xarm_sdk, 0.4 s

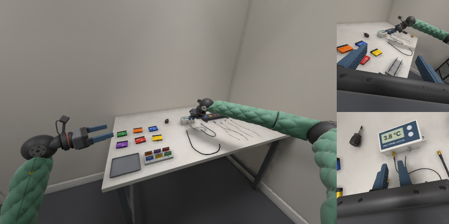R 899 -393 97, 62 17 -77, 10 -98 -14, 22. L 644 150 227, 44 -90 -8, -88 -44 14, 110. Camera 151 -24 521, 89 -21 -41, -23 -97 0
right.set_servo_cartesian([898.8, -392.6, 96.6, -169.9, -38.6, -0.3])
right.set_gripper_position(174)
left.set_servo_cartesian([644.0, 149.6, 226.9, 121.3, -80.6, -5.0])
left.set_gripper_position(850)

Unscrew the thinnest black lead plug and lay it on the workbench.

right.set_servo_cartesian([909.2, -401.8, 82.9, -152.8, -33.9, -9.3])
left.set_servo_cartesian([643.9, 149.9, 226.9, 120.8, -80.7, -4.5])
